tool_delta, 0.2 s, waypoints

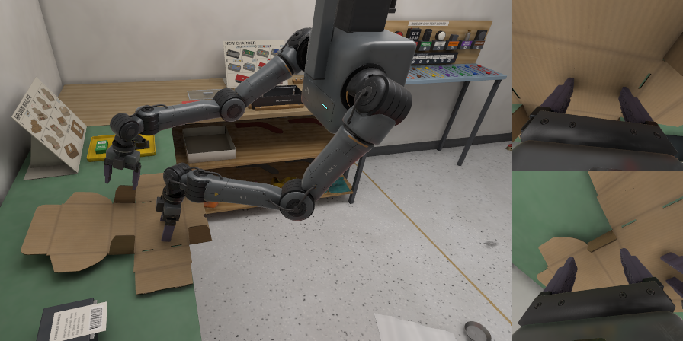R -422 700 926, -20 98 -6, 98 20 -5, 80. L -257 794 809, -26 96 -7, 26 0 -96, 83. Base. Camera 1632, 3 56 83, 100 -5 0

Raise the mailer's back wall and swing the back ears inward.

R501503500500500500500 L510502510500502500501 B500500500
